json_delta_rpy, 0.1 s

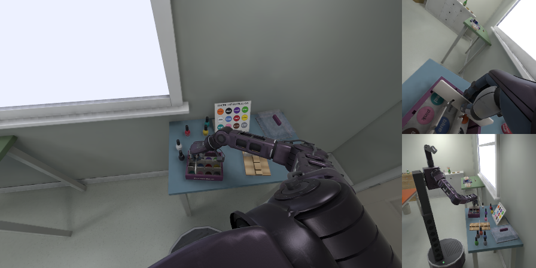R 425 -169 81, 0 10 -99, 53 84 9, 0, tips 12 33 104, 19 44 105, 5 45 105, -9 36 47, -18 35 43. Base. Camera 117 -37 718, 54 -27 -80, -46 -89 0

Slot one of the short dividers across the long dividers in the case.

{}
